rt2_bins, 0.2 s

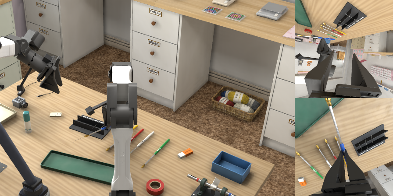R 360 -56 910, 4 19 -98, 21 96 20, 8. L 385 180 987, 34 -73 -59, 91 42 1, 50. Camera -815 -812 1978, 74 37 -56, 47 -88 3

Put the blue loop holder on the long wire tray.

0 117 133 123 127 120 182 255 127 139 129 130 146 153 85
